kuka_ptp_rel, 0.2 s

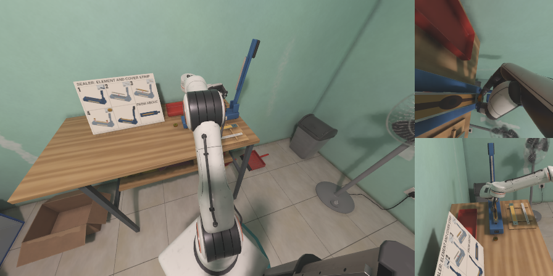R joints 31 31 77 -83 75 18, 523 -528 88, -58 -40 -71, 52 -85 6, 10, tips 21 42 176, 23 84 177, 9 62 97, -14 57 86, -30 57 78. Torso joints 344. Base. Camera 2 99 566, 53 -49 -69, -68 -73 0

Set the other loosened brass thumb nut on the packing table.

GRIP(0.0)
SET_middle({middle_x 0.1, middle_y 0.1, middle_z -2.8})
SET_ring({ring_x 0.2, ring_y 0.4, ring_z -2.6})
SET_little({little_x -0.5, little_y 0.8, little_z -2.2})
